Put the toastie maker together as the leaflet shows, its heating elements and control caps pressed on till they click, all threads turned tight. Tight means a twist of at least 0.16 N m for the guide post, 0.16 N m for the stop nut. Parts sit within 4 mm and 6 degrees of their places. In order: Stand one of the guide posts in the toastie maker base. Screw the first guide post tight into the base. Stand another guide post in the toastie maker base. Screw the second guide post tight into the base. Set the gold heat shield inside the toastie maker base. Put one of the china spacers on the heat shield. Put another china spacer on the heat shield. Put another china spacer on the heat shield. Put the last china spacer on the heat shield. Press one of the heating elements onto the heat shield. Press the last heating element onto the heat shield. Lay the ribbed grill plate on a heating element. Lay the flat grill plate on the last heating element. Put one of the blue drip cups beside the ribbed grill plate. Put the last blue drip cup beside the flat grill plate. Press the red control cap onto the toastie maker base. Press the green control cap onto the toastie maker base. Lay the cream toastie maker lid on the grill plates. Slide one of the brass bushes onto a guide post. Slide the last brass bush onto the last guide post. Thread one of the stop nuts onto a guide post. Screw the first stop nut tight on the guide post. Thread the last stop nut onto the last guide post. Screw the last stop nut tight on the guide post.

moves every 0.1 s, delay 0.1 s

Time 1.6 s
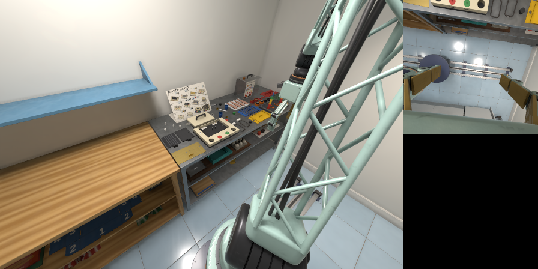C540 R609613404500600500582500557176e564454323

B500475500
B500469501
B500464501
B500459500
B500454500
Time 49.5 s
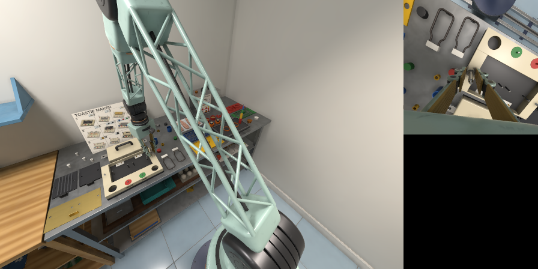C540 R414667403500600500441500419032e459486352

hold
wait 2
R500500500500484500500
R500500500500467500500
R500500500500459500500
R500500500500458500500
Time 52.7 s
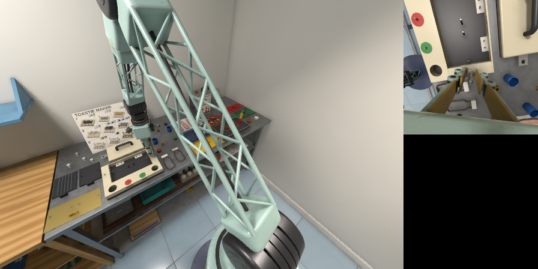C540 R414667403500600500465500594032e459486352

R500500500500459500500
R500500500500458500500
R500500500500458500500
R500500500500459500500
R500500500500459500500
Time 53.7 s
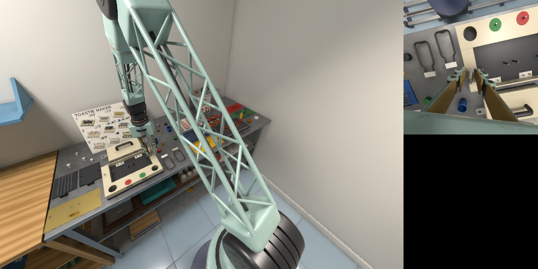C540 R414667403500600500405500469032e459486352

R500500500500486500500
R499500500500495500500
hold
R499500500500500500493
R499500500500501500504
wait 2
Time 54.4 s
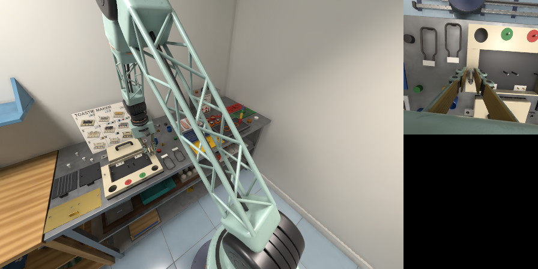C540 R414667403500600500413500450025e458486352

R499500500500517500500
R499500500500534500500
R499500500500542500500
R499500500500543500500
R499500500500543500500
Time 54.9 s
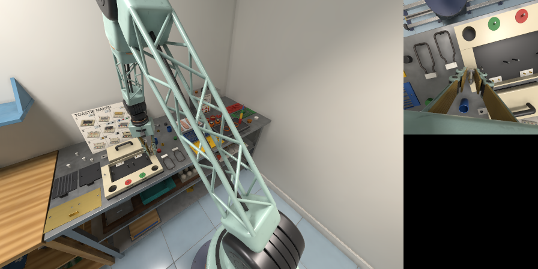C540 R414667403500600500400500494025e459486352

R499500500500542500500
R499500500500542500500
R499500500500543500500
R498500500500543500500
R498500500500542500500
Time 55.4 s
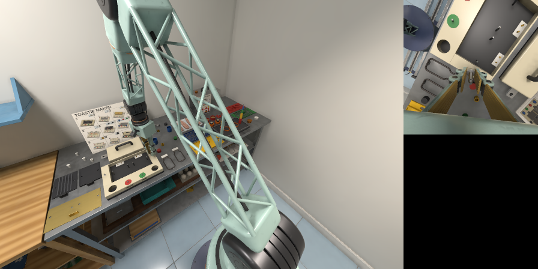C540 R414667403500600500419500559025e459486352

R498500500500542500500
R498500500500543500500
R498500500500543501500
R498500500500543501500
R498500500500542501500
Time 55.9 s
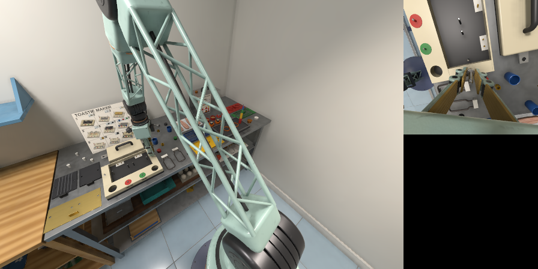C540 R414667403500600500483500599025e459486352

R498500500500542500500
R498500501500543500500
R498500501500543500500
R498500501501543501500
R498500501501542501500
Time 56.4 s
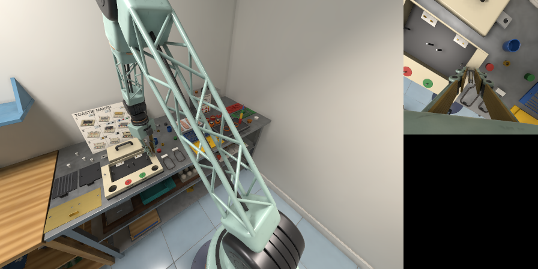C540 R414667403501600499556500583025e458486353

R498500501501542501500
R498500501500543500500
R498500501500543500500
R498500501500543500500
R499500501501542500500
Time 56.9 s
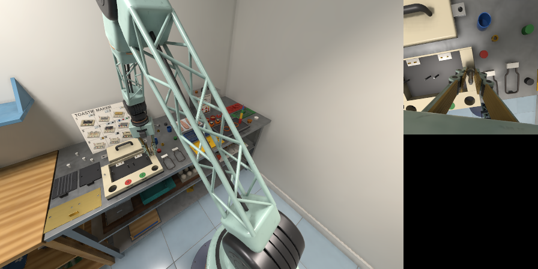C540 R414667403500600499598500521025e459486352

R499500501501542500500
R499500501501542500500
R499500501500543500500
R499500501500543500500
R499500501500542500500
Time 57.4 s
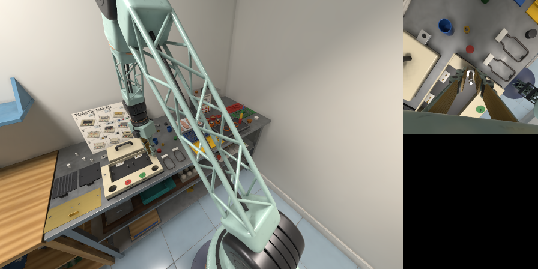C540 R414667403501600500585500448025e458486352

R499500501500542500500
R499500501500543500500
R500500501500543500500
R500500501500542500500
R500500500500542500500
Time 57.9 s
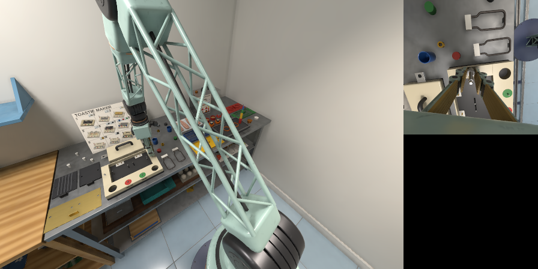C540 R414667403500600500525500403025e458486352

R500500500500542500500
R500500500500542500500
R500500500500539500510
R500500500500527500507
R500500500500514500500
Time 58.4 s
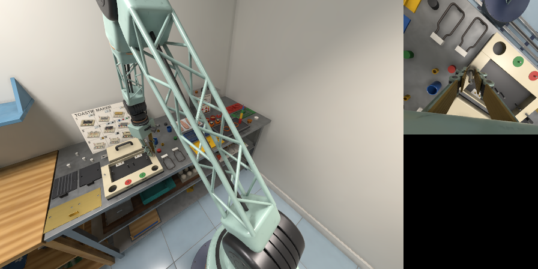C540 R414667403500600500447500415027e459486353

R500500500500505500500
hold
hold
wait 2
R500500500500484500500
R500500500500467500500
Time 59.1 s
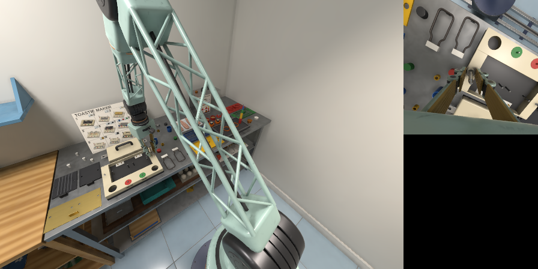C540 R414667403500600499441500419032e459486353

R500500500500460500500
R500500500500460500500
R500500500500460500500
R500500500500460500500
R500500500500459500500
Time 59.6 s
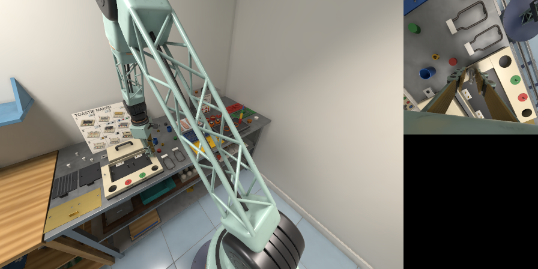C540 R414667403500600500504500400032e458486352

R500500500500460500500
R500500500500460500500
R499499500500460500500
R499499500500460500500
R500500500500460500500
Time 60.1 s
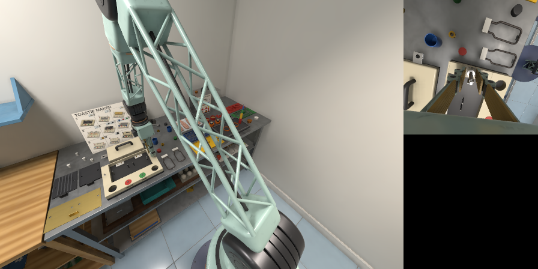C540 R414667403500600500571500429032e458486352

R500501500500460500500
R500500500500460500500
R500500500500460500500
R500500500500459500500
R500500500500460500500
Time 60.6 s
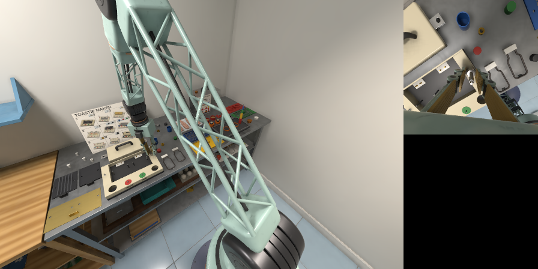C540 R414667403500600500600500503032e458486352

R500500500500460500500
R500500500500460500500
R500500500500460500500
R500500500500460500500
R500500500500460500500
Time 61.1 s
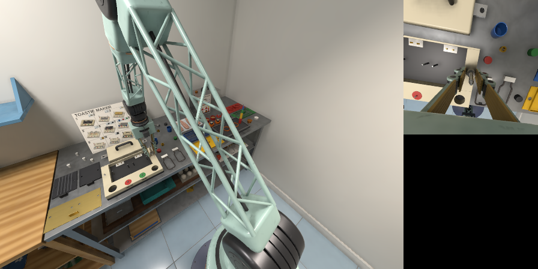C540 R414667403500600500576500565032e458486352

R500500500500460500500
R500499500500460500500
R500499500500460500500
R500500501500460500500
R500501500500460500500
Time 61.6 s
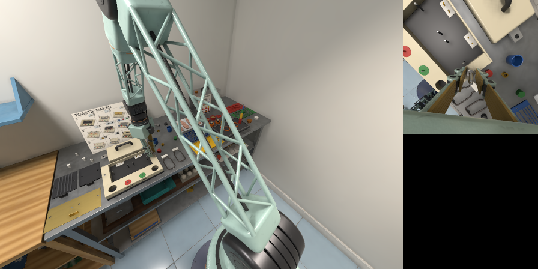C540 R414667403500600500505500600032e459486352

R500500500500460500500
R500500500500460500500
R500500500500459500500
R500500500500460500500
R500500500500462500483
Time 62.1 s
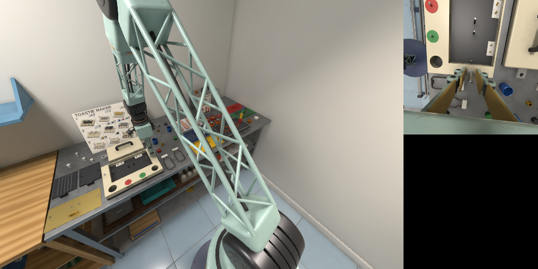C540 R414667403500600500436500576032e459486352

R500500500500473500500
R500500500500486500500
hold
hold
hold
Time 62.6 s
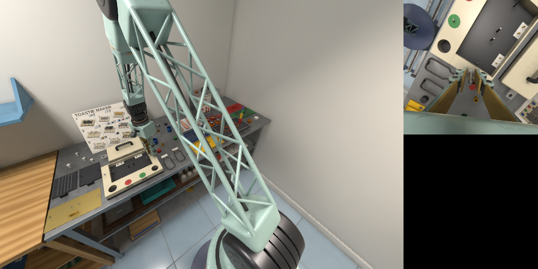C540 R414667403500600500414500551025e459486352

hold
hold
R499500501500517500500
R499500501500534500500
R499500501501542500500
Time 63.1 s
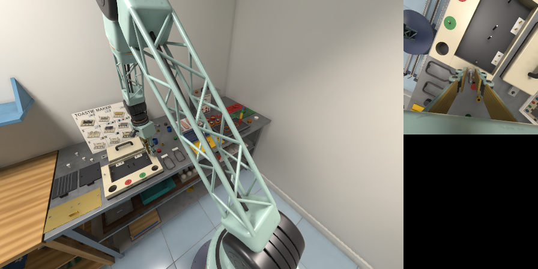C540 R414667403500600499423500564025e458486353

R499500501500542500500
R499500501500542500500
R499500501500542501500
R499500501500542500500
R499500501500542500500
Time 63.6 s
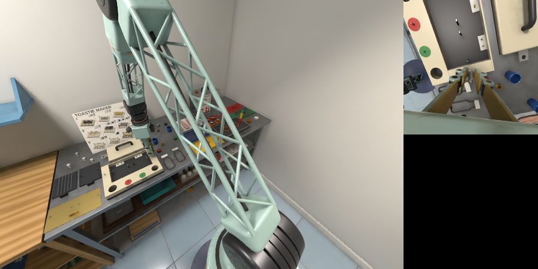C540 R414667403500600500487500599025e459486353

R499500500501542500500
R499500500500542500500
R499500500500542500500
R499500500501542500500
R499500500501542500500
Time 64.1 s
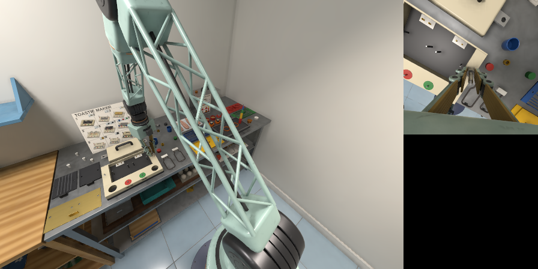C540 R414667403500600500559500581025e458486352

R499500500501542500500
R499500500500542500500
R499500500500542500500
R499500500500542500500
R499500500501542500500
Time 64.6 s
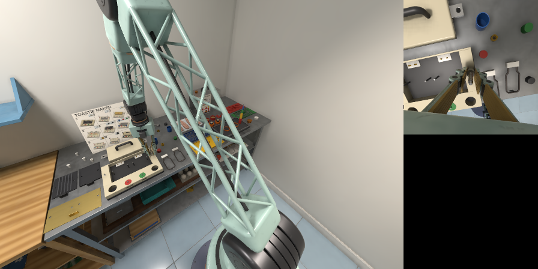C540 R414667403500600500598500518025e459486352

R499500500500542500500
R498500500500542500500
R498500500500542500500
R498500500500542500500
R498500500500542500500
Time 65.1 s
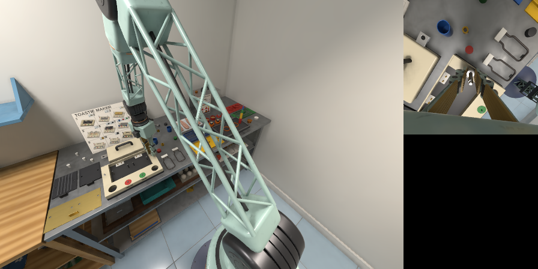C540 R414667403500600501584500445025e458486352

R498500500500542501500
R498500500500542500500
R498500500500542501500
R499500501500542501500
R500500501500540501500
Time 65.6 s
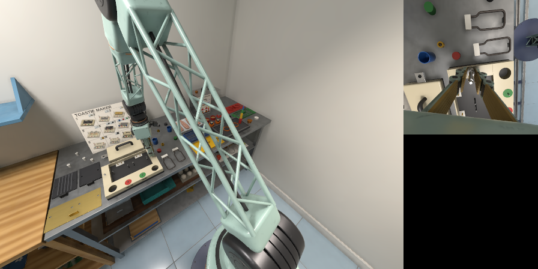C540 R414667403501600500525500403024e458486352

R500499500500529500500
R500500500500517500500
hold
R500500500500504500500
hold
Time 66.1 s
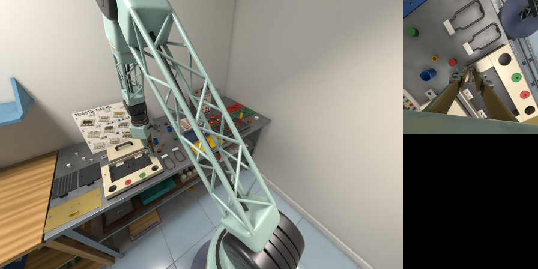C540 R414667403500600500491500400025e458486352

hold
R500500500500502500510
R500500500500502500509
hold
hold
hold
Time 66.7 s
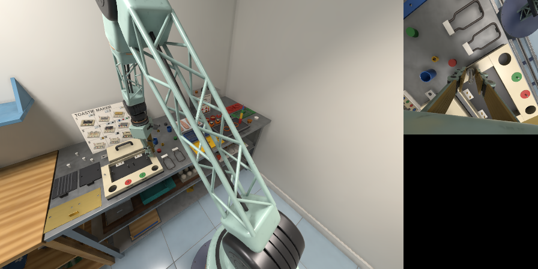C540 R414667403500600500490500401034e458486352

hold
R500496500
R500491500
R500480500
R500470500
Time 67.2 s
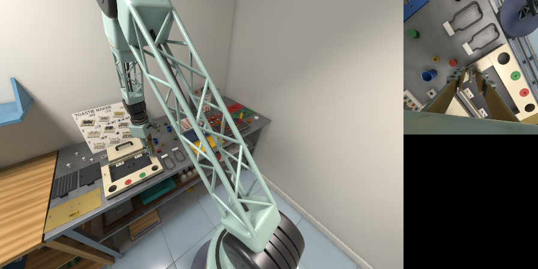C540 R414665403500600500489500401034e459485352

R500461500
R500458500
R500463500
R499471503499500499503
R497484514499501499500
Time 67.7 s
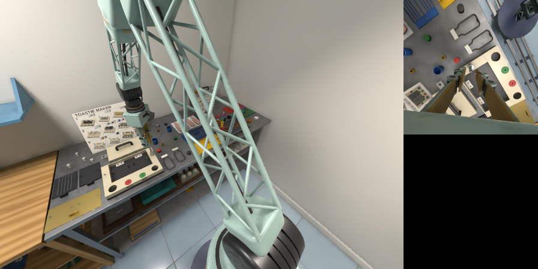C540 R413645403500600500489500401034e467475343

R495494526499503499500
R492500541499504499500
R489501553500505499500
R488501560500506499500
R488501561500506499500
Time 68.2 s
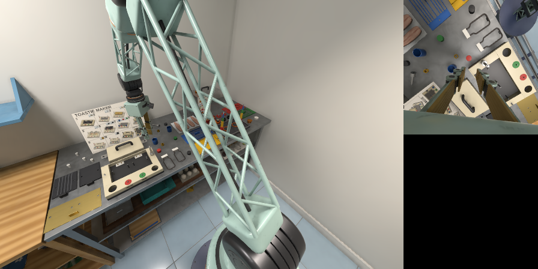C540 R410642422502600498482499402037e466480351

R488502561501506499500
R487502561502506499500
R487502561502506500500
R487502561502506500500
R488504561502506500500
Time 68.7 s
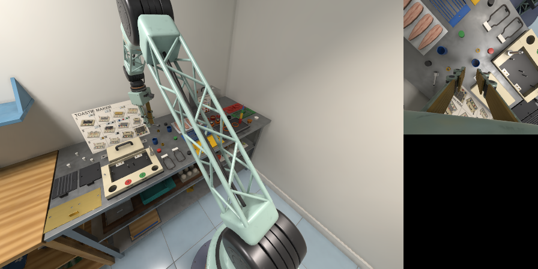C540 R403642454504600496471497404037e460500370

R488508561503505499500
R489514557503505499500
R489519553502505500500
R490522547502505500500
R491524541503504500500
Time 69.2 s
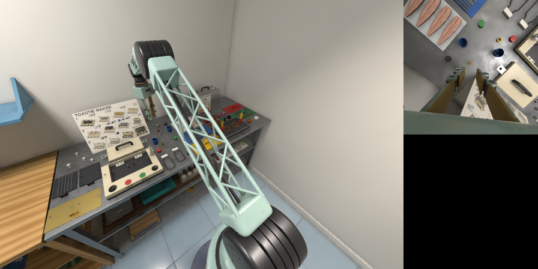C540 R398647483506600495462497408037e455529390

R492524535503503500500
R493525532503503500500
R494528528502502500500
R496530519
R498532511502501500500
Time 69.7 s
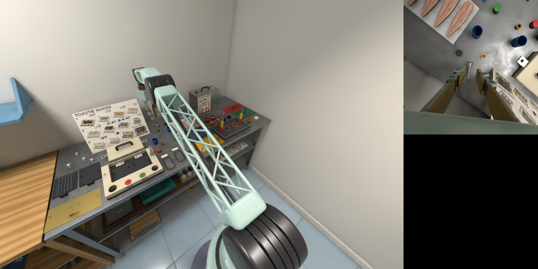C540 R395661500507600496457499410037e450567403

R498529505
R498523502
R499515500
R500507500
R500502501
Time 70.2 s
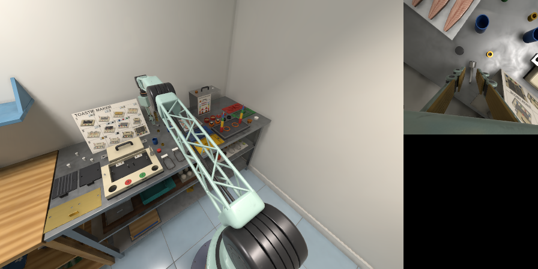C540 R394672501507600497456500410037e449572404

hold
hold
hold
hold
R500497500
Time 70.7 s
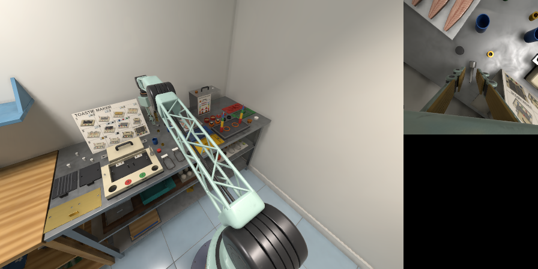C540 R394672501507600497457500410037e450571404

R500493500
R500488500500500501500
R499487500501500503488
R498492499502500506500
R497500498504500509500
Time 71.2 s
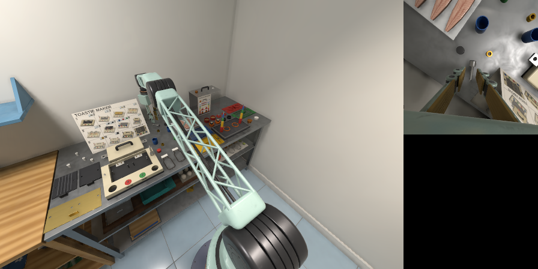C540 R394667501504600498457500410033e450566403

R497509498504501508500
R498510498503501506500
R499510500
R500506500
R500503500500500501500
